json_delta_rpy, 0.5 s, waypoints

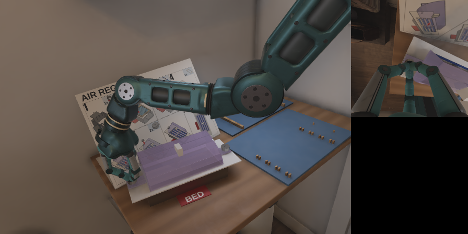R 365 399 84, -1 -6 -100, -11 -99 6, 0, tips 0 -7 151, 6 3 151, -6 3 151. Base. Camera -157 422 525, 83 -27 -49, -37 -92 -12

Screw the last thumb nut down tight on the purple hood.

{"arm": {"position": {"x": 0.1, "y": 0.1, "z": -6.1}, "rotation": {"roll": 0.1, "pitch": -0.9, "yaw": -10.7}, "thumb": {"thumb_x": 0.0, "thumb_y": 15.6, "thumb_z": -7.9}, "index": {"index_x": -20.9, "index_y": -11.4, "index_z": -14.1}, "middle": {"middle_x": 20.8, "middle_y": -11.9, "middle_z": -14.4}}, "base": {"forward": 0.2, "left": 0.0, "turn_left": 0.0}}
